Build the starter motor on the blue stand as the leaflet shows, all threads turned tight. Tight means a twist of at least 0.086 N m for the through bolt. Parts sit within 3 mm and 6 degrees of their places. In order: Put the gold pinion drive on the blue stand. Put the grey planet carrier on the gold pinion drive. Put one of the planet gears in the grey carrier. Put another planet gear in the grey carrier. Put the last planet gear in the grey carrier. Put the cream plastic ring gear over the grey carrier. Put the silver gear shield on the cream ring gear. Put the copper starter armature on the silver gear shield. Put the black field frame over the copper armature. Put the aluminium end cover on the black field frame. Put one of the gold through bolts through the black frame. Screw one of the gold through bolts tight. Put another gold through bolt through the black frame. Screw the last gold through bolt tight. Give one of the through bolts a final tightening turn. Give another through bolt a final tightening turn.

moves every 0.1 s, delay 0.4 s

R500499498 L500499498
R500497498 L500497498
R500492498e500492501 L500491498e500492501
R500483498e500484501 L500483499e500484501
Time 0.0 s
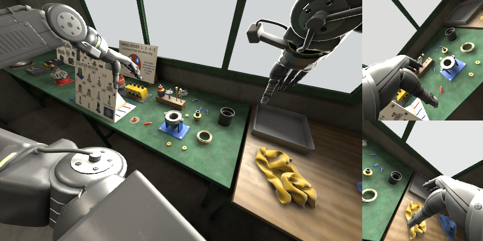C545 R558542318500600500564500577081t513490603i518589604m503590605r489590602l476588586e575490230 L451553355500600500436500423081t513510603i518411604m503410605r489410602l476412586e393524279

R500474498e499476501 L501474499e500476501
R500467498e499473500 L501467498e501472502
R500467499e499472500 L500466498e501472501
R500469499e499472501 L500469498e500472501
R501471499e499472501 L500471499e500472501
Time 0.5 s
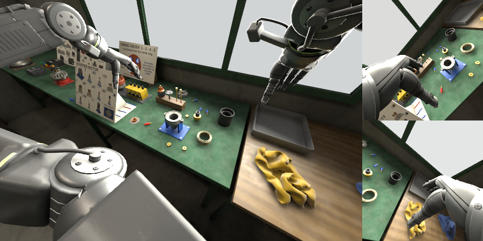C545 R558542318500600500564500577081t513490603i518589604m503590605r489590602l476588586e575490230 L451553355500600500436500423081t513510603i518411604m503410605r489410602l476412586e393524279

R501472499e500472501 L500472499e500472500
R500471498e500472500 L500470499e500472500
R500472498e500472501 L500471498e500472500
R500472498e500472501 L500471498e500472500
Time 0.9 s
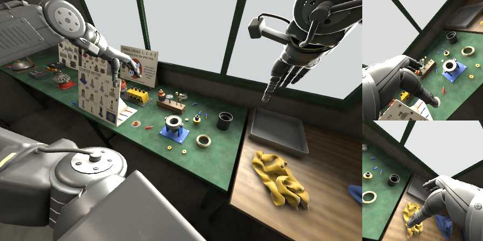C545 R557540318500600500564500577081t513490603i518589604m503590605r489590602l476588586e575490230 L451551355500600500436500423081t513510603i518411604m503410605r489410602l476412586e393524279

R500474498e500472501 L500475498e500473500
R500480498e500475501 L500481498e499476499
hold
hold
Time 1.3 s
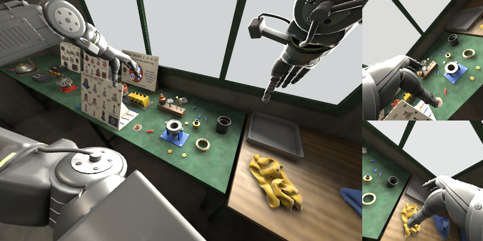C545 R558540318500600500564500577081t513490603i518589604m503590605r489590602l476588586e575490230 L451551355500600500436500423081t513510603i518411604m503410605r489410602l476412586e393524279

hold
hold
R500499499
R496501500501501504500
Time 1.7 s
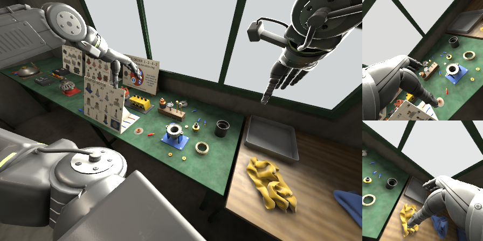C545 R558541318500600500564500577081t513490603i518589604m503590605r489590602l476588586e575490230 L451553355500600500436500423081t513510603i518411604m503410605r489410602l476412586e393523279

R488505502503503513500
R477510505505508527500e510507503
R464512509507513542500e515511504 L501498499
R453508514508521558500e520515505
R446498518507529573500e527521507
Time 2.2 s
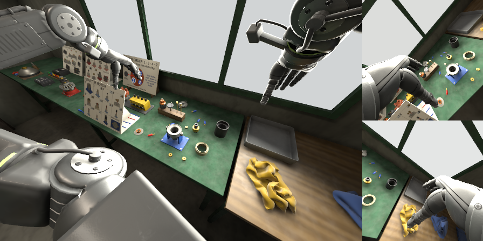C545 R557542318499600500564501577081t513490603i518589604m503590605r489590602l476588586e575491231 L451553355500600500436500423081t513510603i518411604m503410605r489410602l476412586e393524279

R447483523503539588500e532526507 L500499498
R459467529496548600500e536532507
R482453536488556611500e538537506
R515448543478562621500e539542505
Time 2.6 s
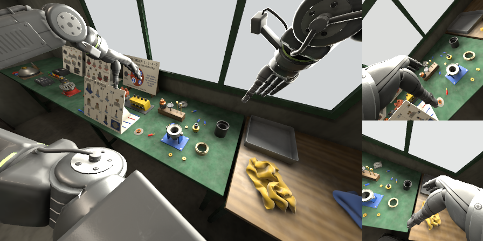C545 R546545321462592509569522569081t513490603i518589604m503590605r489590602l476588586e579493232 L451553355500600500436500423081t513510603i518411604m503410605r489410602l476412586e393524279

R552456546470565628500
R587477545464566633500
R613509537461566635500
R626545522461566635500e534553495
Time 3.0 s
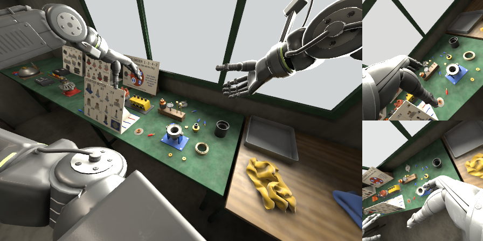C545 R529536331412520543539583539081t513490603i518589604m503590605r489590602l476588586e589502234 L451553355500600500436500423081t513510603i518411604m503410605r489410602l476412586e393524279

R625578504462567630500e530553493
R611602484465568622500e526550490
R590614465468568610500e522547488
R566616451470567597500e518542487
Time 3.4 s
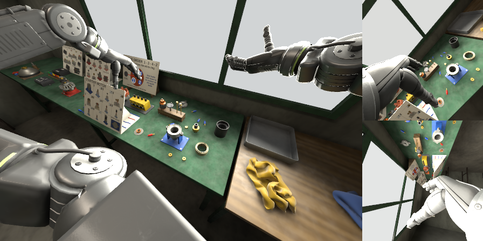C545 R552523348492464593428566520081t513490603i518589604m503590605r489590602l476588586e601517234 L451553355500600500436500423081t513510603i518411604m503410605r489410602l476412586e393524279

R545607442472564581500e514537488
R527592440474558566500e511532488
R514574444476550551500e508526490
R505555453480539537500e505518493
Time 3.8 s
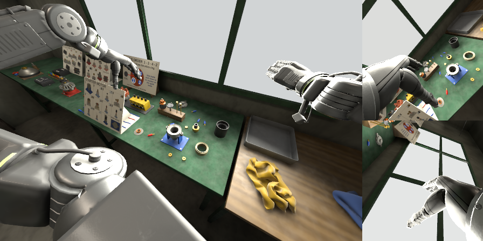C545 R592554347556549567439470574081t513490603i518589604m503590605r489590602l476588586e610533231 L451553355500600500436500423081t513510603i518411604m503410605r489410602l476412586e392524278

R501537466485527524500e503513496
R499520480491516513500e501507499
R499509490
hold
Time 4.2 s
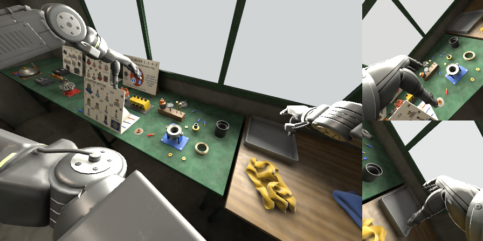C545 R602587327520597516524479595081t513490603i518589604m503590605r489590602l476588586e614544227 L451553355500600500436500423081t513510603i518411604m503410605r489410602l476412586e392524279

hold
hold
hold
hold
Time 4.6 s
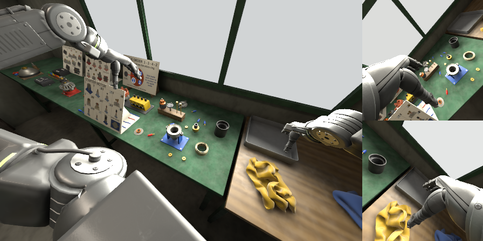C545 R602596319501600501549499587081t513490603i518589604m503590605r489590602l476588586e615547226 L451553355500600500436500423081t513510603i518411604m503410605r489410602l476412586e392524279

R501499497
hold
hold
R500499498
R500499498
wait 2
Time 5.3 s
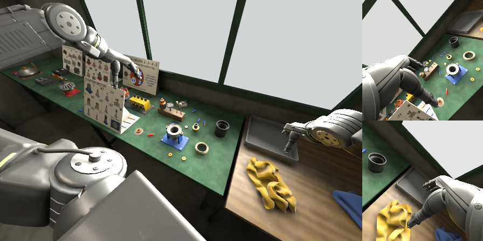C545 R602596318500600500549500587081t513490603i518589604m503590605r489590602l476588586e615547226 L451553355500600500436500423081t513510603i518411604m503410605r489410602l476412586e393524279

B500501500
B501506502
B502515505
B503526509
B505536512
B506545515
B507552517
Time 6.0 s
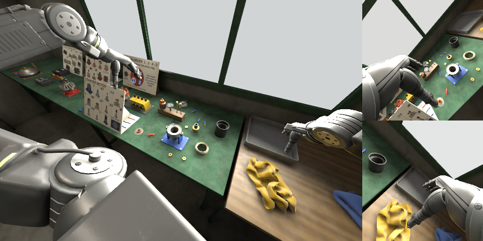C545 R602596318500600500549500587081t513490603i518589604m503590605r489590602l476588586e615547226 L451552355500600500436500423081t513510603i518411604m503410605r489410602l476412586e392524279

B507558519
B508562520
B508564521
B508564521
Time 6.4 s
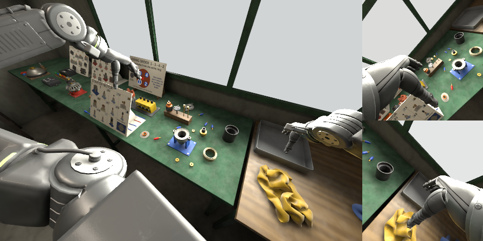C545 R602596318500600500549500587081t513490603i518589604m503590605r489590602l476588586e615547226 L451553355500600500436500423081t513510603i518411604m503410605r489410602l476412586e392524279

B507563521
R500499498 B507560520
B507554518
B506547516
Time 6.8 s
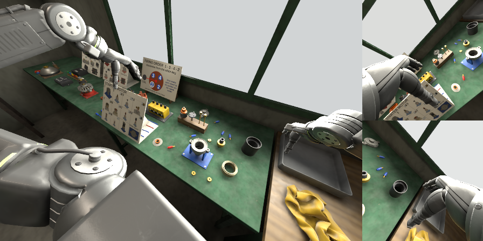C545 R602596318500600500549500587081t513490603i518589604m503590605r489590602l476588586e615547226 L451553355500600500436500423081t513510603i518411604m503410605r489410602l476412586e392524279

B505538513
B504529510
B502519506
hold
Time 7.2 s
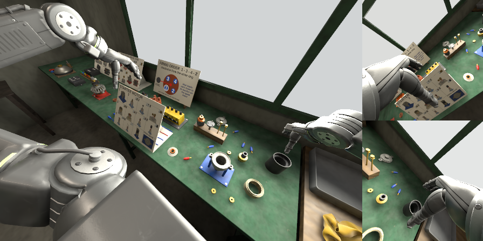C545 R602596318501600500549500587081t513490603i518589604m503590605r489590602l476588586e616547225 L451553355500600500436500423081t513510603i518411604m503410605r489410602l476412586e393524278

hold
hold
hold
hold
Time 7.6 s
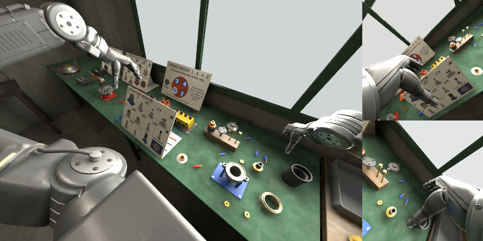C545 R602596317500600500549500587081t513490603i518589604m503590605r489590602l476588586e616547224 L451553354500600500436500423081t513510603i518411604m503410605r489410602l476412586e393524277

hold
hold
hold
hold
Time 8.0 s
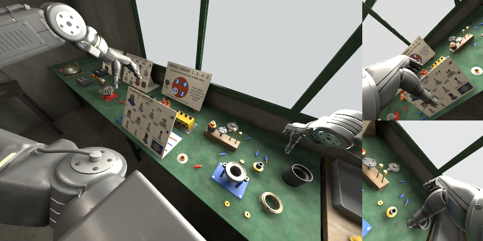C545 R602596318500600500549500587081t513490603i518589604m503590605r489590602l476588586e615547226 L451552355500600500436500423081t513510603i518411604m503410605r489410602l476412586e392524279

hold
hold
hold
hold
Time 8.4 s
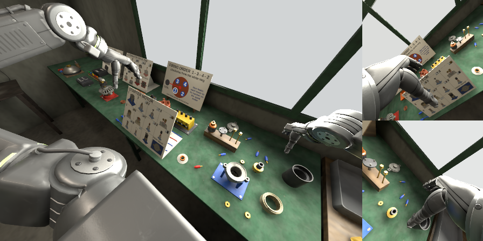C545 R602596318500600500549500587081t513490603i518589604m503590605r489590602l476588586e616547225 L451553355500600500436500423081t513510603i518411604m503410605r489410602l476412586e393524278

Ri501500500r500493501l500499501
Rm501500500r500468497l501483506
Ri502500500m502500500r501447476l505456499
Rr502454458l506447476
